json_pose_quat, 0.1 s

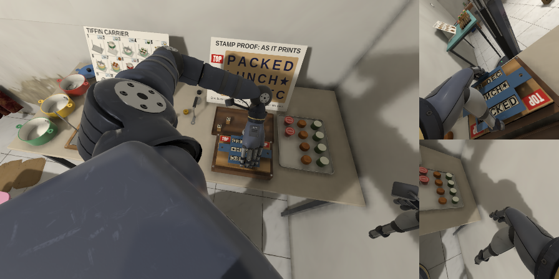R 458 -146 261, 0 0 -100, 100 0 0, 96, tips 15 -12 123, 21 106 124, 4 106 125, -13 107 122, -28 104 102. L 375 232 84, 0 -1 -100, 69 72 -1, 96, tips 15 21 118, 21 -116 117, 4 -117 117, -12 -115 117, -28 -112 97. Base. Head 56 60. Camera 88 55 699, 28 41 -87, 83 -56 0
{"right": {"position": [0.458, -0.146, 0.261], "rotation": [0.000, -0.707, -0.707, 0.000], "gripper": 0.096, "thumb": [0.015, -0.012, 0.123], "index": [0.021, 0.106, 0.124], "middle": [0.004, 0.106, 0.125], "ring": [-0.013, 0.107, 0.122], "little": [-0.028, 0.104, 0.102]}, "left": {"position": [0.375, 0.232, 0.084], "rotation": [0.001, 0.372, 0.928, -0.003], "gripper": 0.096, "thumb": [0.015, 0.021, 0.118], "index": [0.021, -0.116, 0.117], "middle": [0.004, -0.117, 0.117], "ring": [-0.012, -0.115, 0.117], "little": [-0.028, -0.112, 0.097]}, "base": [0.000, 0.000, 0.000], "head": [0.977, 1.047]}

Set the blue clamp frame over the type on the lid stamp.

{"left": {"position": [0.375, 0.233, 0.078], "rotation": [0.001, 0.371, 0.928, -0.003], "thumb": [0.015, 0.009, 0.122], "index": [0.020, -0.103, 0.122], "middle": [0.004, -0.115, 0.118], "ring": [-0.013, -0.116, 0.116]}, "head": [0.976, 1.047]}
